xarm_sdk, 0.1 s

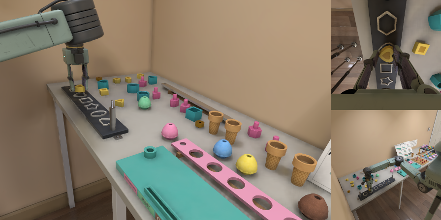R 698 294 58, 0 0 -100, 99 -13 0, 37. Base. Camera 332 -597 370, 64 65 -41, 73 -68 6
arm.set_servo_cartesian([698.2, 293.9, 57.7, 179.7, -0.1, 82.6])
arm.set_gripper_position(259)
base.move(0.0, 0.0, 0.0)

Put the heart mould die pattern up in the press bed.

arm.set_servo_cartesian([698.6, 293.3, 55.4, 179.7, -0.1, 82.6])
arm.set_gripper_position(9)
